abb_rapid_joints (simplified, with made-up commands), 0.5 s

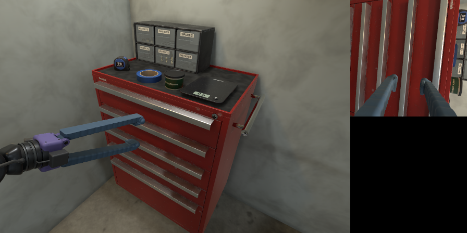R joints -10 83 119 55 -81 -71, 723 -211 153, 60 -72 -35, 23 -27 94, 72. Torso joints 362. Camera 173 -223 571, 81 -21 -54, -23 -97 4
MoveAbsJ [-10.4,82.8,119.1,55.3,-81.3,-71.0], v10, fine, tool0;
g_MoveTo 71.9;
Set_torso [362.2];

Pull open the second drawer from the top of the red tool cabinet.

MoveAbsJ [-13.4,94.7,107.3,57.3,-92.5,-71.2], v150, fine, tool0;
